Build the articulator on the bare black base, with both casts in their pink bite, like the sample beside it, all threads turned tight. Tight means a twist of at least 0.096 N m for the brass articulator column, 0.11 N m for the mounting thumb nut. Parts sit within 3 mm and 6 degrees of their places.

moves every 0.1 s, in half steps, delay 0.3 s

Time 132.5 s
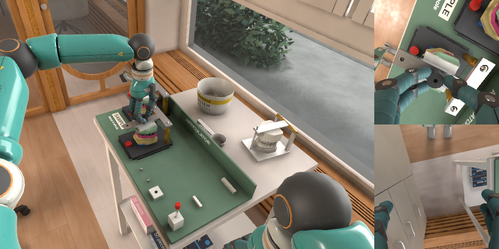C540 R537616286500600501459499591126t500425646i512574647m488574647e546570212 L476640417500600500564501577017t500518645i512484646m488484646e406581390

L502502497500620500500
L501502498501620498500
L499502497501618498500e497494498
L499502497500618500500
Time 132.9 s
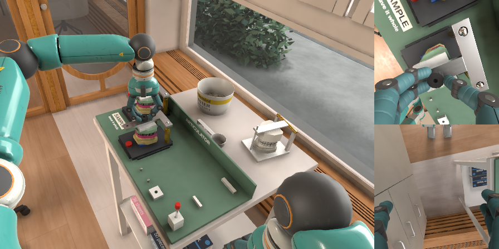C540 R537616286500600501459499591126t500425646i512574647m488574647e546570212 L476640417499600499600501498017t500518645i512484646m488484646e406581391

L499502497500620500500
L498504499500620500500
L498502499500620500500
L497502498500620500500
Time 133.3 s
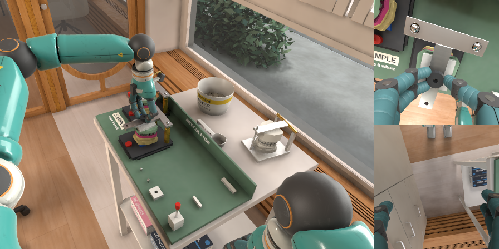C540 R537616286500600501459499591126t500425646i512574647m488574647e546570212 L476640417500600500562500422017t500518645i512484646m488484646e406581390

L498502499499620502500
L497502501499618502500
L497502501500618500500
L497502501500612500500t500493498i500506498m500505498
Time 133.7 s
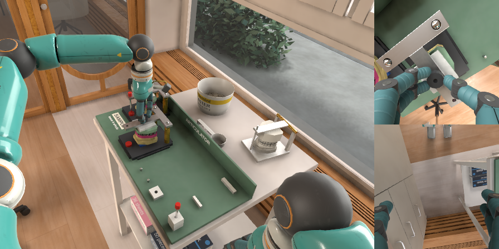C540 R537616286500600501459499591126t500425646i512574647m488574647e546570212 L475640416500600500477500403017t500518645i512484646m488484646e405581390

L499502502500572500500t500498499i500502499m500502499
L499500502500528500500t500501500i500499500m500499500
Lt500502500i500498500m500498500
L500498500500490500500t500503500i500497500m500497500
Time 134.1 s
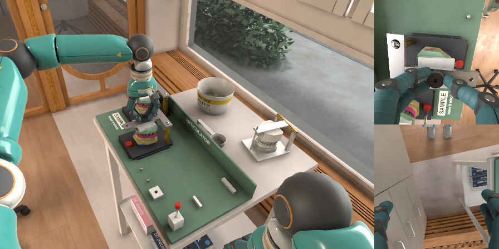C540 R537616286500600501459499591126t500425646i512574647m488574647e546570212 L475640417500600500413500450017t500518645i512484646m488483646e405581390

L500498500500448500500t500503500i500497500m500496500
L501500498500404500500t500502500i500497500
L501500498500386500500e503496499
L503500499500382500500t500501500i500497500
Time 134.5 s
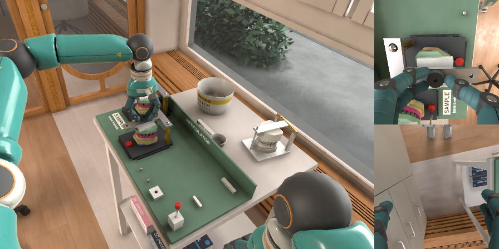C540 R537616286500600501459499591126t500425646i512574647m488574647e546570212 L475639417500600500414500448023t500521645i512481646m488481646e405581390

L503498499500380500500m500499500
L503502499498380499500t500501500
L503500499500382500500
L502500501500382500500
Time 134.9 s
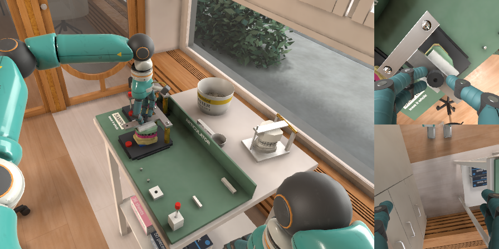C540 R537616286500600501459499591126t500425646i512574647m488574647e546570212 L475639416499600500482500402027t500523645i512478647m488478646e405580390

L502500501500382500500
L501500503500380500500
L501500503500380500500
L501500503500382500500
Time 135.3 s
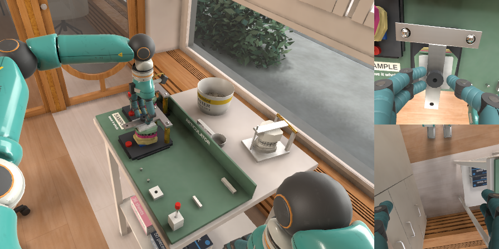C540 R537616286500600501459499591126t500425646i512574647m488574647e546570212 L476639416500600500565500424029t500523645i512477647m488477646e406581390

L501500503500382500500e501494498
L501500503500380500500
L499498502500380500500
L497502501500382500500
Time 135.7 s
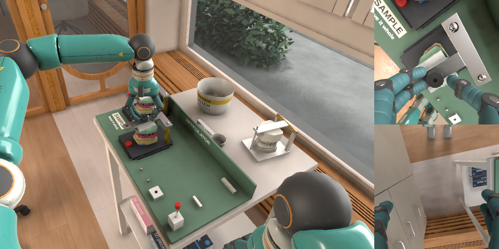C540 R537616286500600501459499591126t500425646i512574647m488574647e546570212 L476640417500600499600500502029t500523645i512477647m488477646e406581391

L499500502500382500500
L499500502500382500500
L497500501500380500500
L497500501500380500500
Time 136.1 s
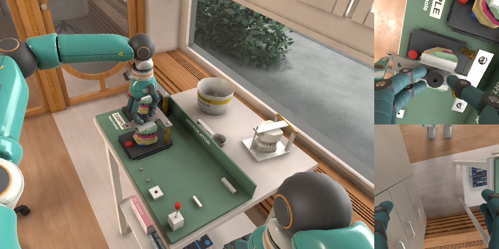C540 R537616286500600501459499591126t500425646i512574647m488574647e546570212 L476639417500600500561500579029t500523645i512477647m488477646e406580390

L497500501500382500500
L498500499500382500500
L498500499498382499500
L498500499498382499500t500497500i500504500m500503500
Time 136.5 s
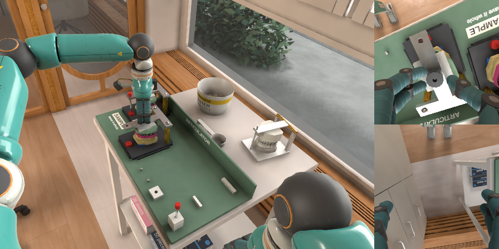C540 R537616286500600501459499591126t500425646i512574647m488574647e546570212 L475639418500600500477500597029t500523645i512477647m488477646e405580390

L499500497500380500500t500496500i500505500m500504500
L499500497500388500500i500505500m500504500
L499500497500428500500t500496500i500505500m500504500
L500500500500472500500t500496500i500502500m500504500
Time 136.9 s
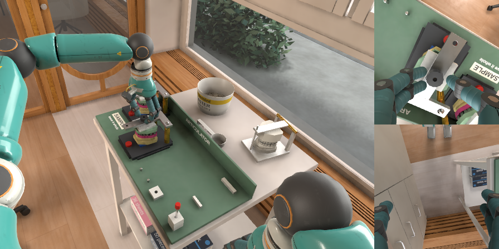C540 R537616286500600501459499591126t500425646i512574647m488574647e546570212 L475639417500600500410500544026t500522645i512479647m488479646e405580390

L500502500t500501500i500499500m500501500
L500506500500502500500t500498499i500503499m500502499
Lt500493497i500507497m500505498
Lt500493498i500507498
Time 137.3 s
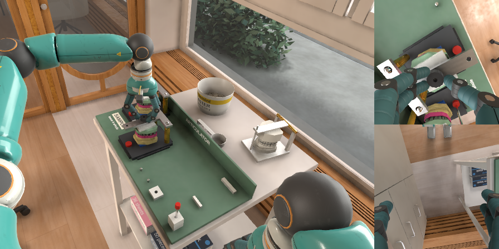C540 R537616286500600501459499591126t500425646i512574647m488574647e546570212 L475639417500600500400500501020t500519645i512482647m488482647e405580390

hold
Li500505499
L500500500500510500500t500493498i500506498m500505499
L499502502500550500500t500492497i500507498
L501502503500594500500t500493498i500506498
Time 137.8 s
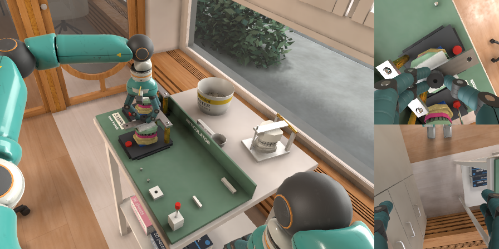C540 R537616286500600501459499591126t500425646i512574647m488574647e546570212 L475640417500600500400500502018t500518645i512483646m488483646e405580390

L501502503500614500500t500495498m500504499
L501502503499618502500t500494498
L502502501500620500500t500492497i500507498m500505498
L502502501500620500500t500491497i500508498m500506498
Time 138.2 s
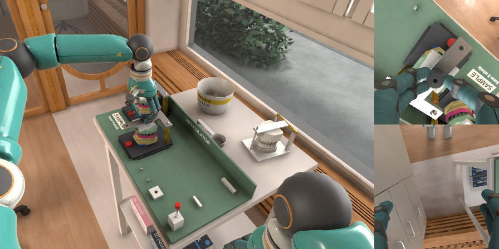C540 R537616286500600501459499591126t500425646i512574647m488574647e546570212 L475640417500600500412500548018t500518645i512483646m488483646e405580390

L502502501500620500500
L502502501502620501500
L502502501501618498500
L503502499500618500500
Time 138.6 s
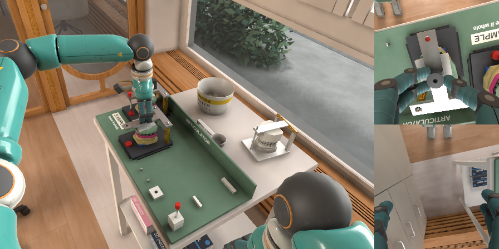C540 R537616286500600501459499591126t500425646i512574647m488574647e546570212 L475640417500600499482501598017t500518645i512484646m488483646e405581390

L503502499500620500500
L503502499500620500500
L501502498501620498500
L501502498501620498500
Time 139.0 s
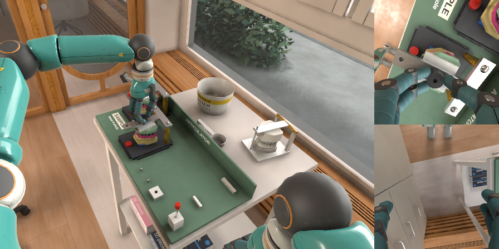C540 R537616286500600501459499591126t500425646i512574647m488574647e546570212 L476640417499600499565501576017t500518645i512483646m488483646e406582391

L501502498500618500500
L501502498500618500500
L499502497500620500500e501492498
L499502497500620500500
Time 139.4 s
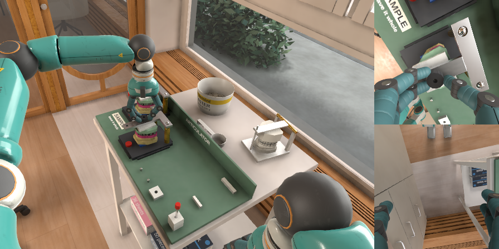C540 R537616286500600501459499591126t500425646i512574647m488574647e546570212 L476640417500600499600500497017t500518645i512483646m488483646e406582391

L498502499500620500500
L498502499500620500500
L498502499498620499500
L497502501498620499500
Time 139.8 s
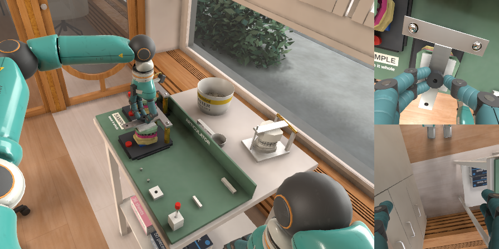C540 R537616286500600501459499591126t500425646i512574647m488574647e546570212 L476640416499600500560500420017t500517645i512483647m488483646e406581391

L497502501500618500500
L497502501500618500500
L499502502500620500500
L499502502500612500500t500494498i500506498m500504499
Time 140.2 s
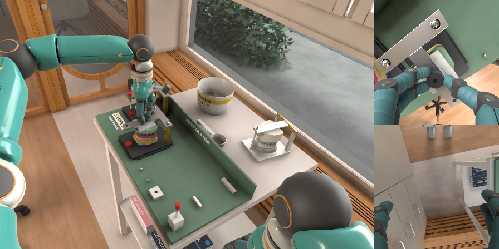C540 R537616286500600501459499591126t500425646i512574647m488574647e546570212 L475640416500600499476499403017t500517645i512483647m488483646e405581390

L499500502500572500500t500498499i500502499m500501499
L500500500500528500500t500501500i500499500m500499500
L500498500t500502500i500498500m500498500
L500498500500490500500t500503500i500497500m500497500
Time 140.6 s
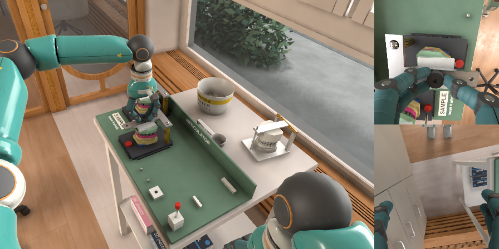C540 R537616286500600501459499591126t500425646i512574647m488574647e546570212 L475640417500600500412500452017t500518645i512483647m488483646e405581390

L500498500500448500500t500503500i500497500m500496500
L501498498500404500500i500497500
L501500498500384500500i500497500
L503500499500382500500t500501500
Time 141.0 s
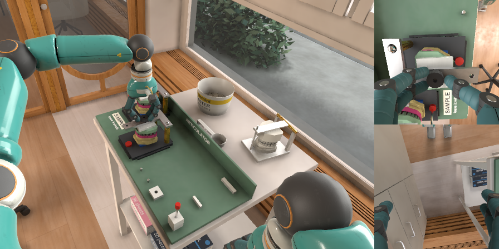C540 R537616286500600501459499591126t500425646i512574647m488574647e546570212 L475640417500600500413499450023t500521645i512480647m488480646e405581390

L503500499500382500500t500502501
L503500499500380500500m500499501
L503500499500380500500
L502500501500380500500
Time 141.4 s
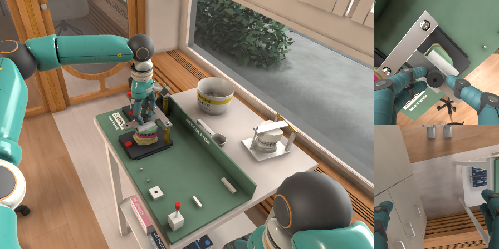C540 R537616286500600501459499591126t500425646i512574647m488574647e546570212 L475640416500600500480499402028t500522645i512477647m488478646e405582391

L502500501500382500500e501494498
L502500501500382500500
L501500503500380500500
L501502503500380500500
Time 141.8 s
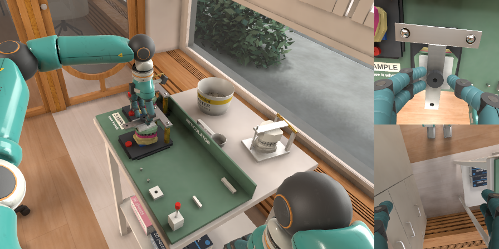C540 R537616286500600501459499591126t500425646i512574647m488574647e546570212 L476640416499600499564500423030t500524646i512477647m488477647e406582391

L501500503500380500500
L501500503500382500500
L499500502500382500500
L499500502500380500500
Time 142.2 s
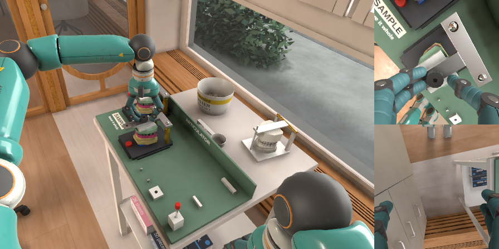C540 R537616286500600501459499591126t500425646i512574647m488574647e546570212 L476640417500600499600500501030t500524646i512477647m488477647e406581391

L499500502500380500500
L499500502500380500500
L497500501500380500500
L497500501500382500500
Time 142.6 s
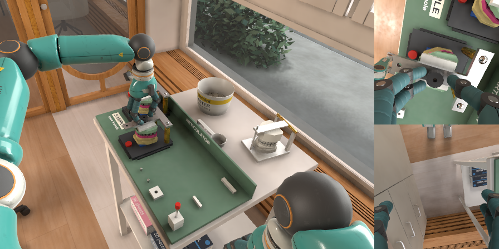C540 R537616286500600501459499591126t500425646i512574647m488574647e546570212 L476640417500600499562501579030t500524646i512477647m488477647e406582391

L497500501500382500500
L498500499500380500500
L498500499500380500500
L498500499500382500500t500495500i500504500m500505500
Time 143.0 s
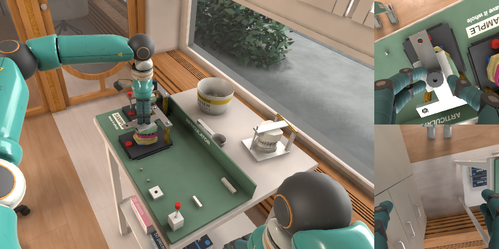C540 R537616286500600501459499591126t500425646i512574647m488574647e546570212 L475640417500600500478500598030t500524646i512477647m488477647e406581391

L498500499500382500500t500494500i500505500m500506500
L499500497498388499500t500494500i500505500m500506500
L499500497498428499500t500494500i500505500m500506500
L498500499500472500500t500499500i500505500m500503500
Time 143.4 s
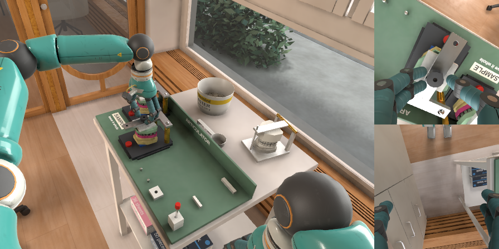C540 R537616286500600501459499591126t500425646i512574647m488574647e546570212 L475640417500600500410500544026t500522646i512479647m488479647e405581390

L500502500t500496498i500502499m500503498
L500506500500502500500t500492496i500505497m500506497
Lt500488495i500508497m500509497
hold
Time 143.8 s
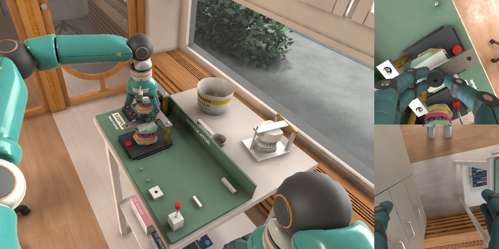C540 R537616286500600501459499591126t500425646i512574647m488574647e546570212 L475640417500600500400500502019t500519646i512482647m488483648e405581390

hold
L500502500500550500500
L502502501500600500500
L502502501500618500500
L502502501502620501500
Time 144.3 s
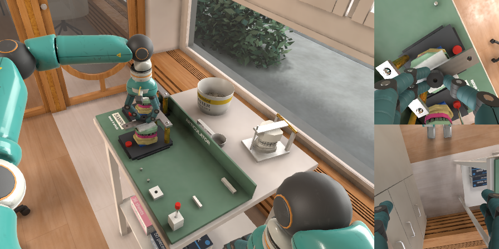C540 R537616286500600501459499591126t500425646i512574647m488574647e546570212 L475640417500600500400500503017t500517645i512483646m488484646e405581390

L502502501502620501500
L502502501500620500500
L502502501500620500500
L502502501500618500500
